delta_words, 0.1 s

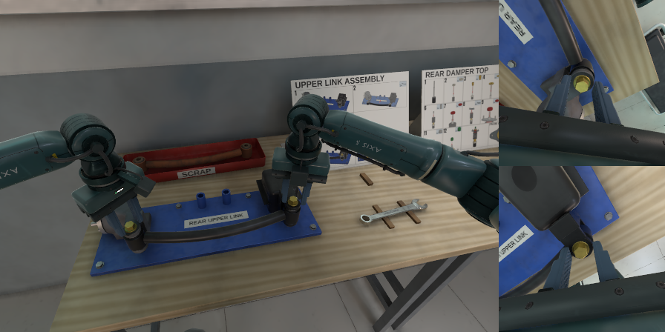R 104 413 396, 0 100 0, 98 0 -19, 32. L -250 413 323, -1 100 -1, -56 -1 -83, 32. Base. Head -11 39. Camera 538, 0 63 78, 100 0 0

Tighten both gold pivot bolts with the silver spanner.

R left 1 up 1 L up 1 tipaway 0 B500500500 E501500
